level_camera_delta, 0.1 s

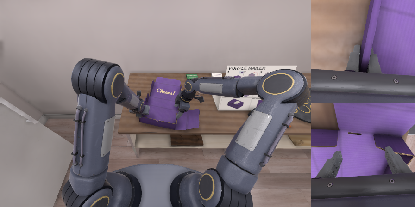R 134 637 439, -24 97 -1, -2 -1 -100, 80. L -88 679 451, 6 92 38, 99 -1 -12, 11. Base. Head 0 52. Camera 1512, 0 79 61, 100 0 0

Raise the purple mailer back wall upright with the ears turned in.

R501508499502500499501 L496505502500497502489 B500500500 E500500
